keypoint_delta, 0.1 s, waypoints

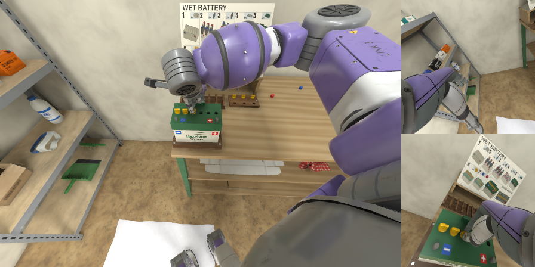R -28 347 371, 0 100 1, 26 0 97, 0, tips 14 37 124, 16 54 126, 7 45 63, -11 43 56. L -480 274 -14, 0 100 0, 46 0 -89, 96, tips 15 12 123, 21 -106 124, 4 -106 125, -13 -107 122. Base. Head -27 53. Camera 1369, 0 80 60, 100 0 0

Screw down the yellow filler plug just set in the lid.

R500492501510501498490501498t500498500i500501500r500500500 L500500500500500500500500500 B500500500 E504496
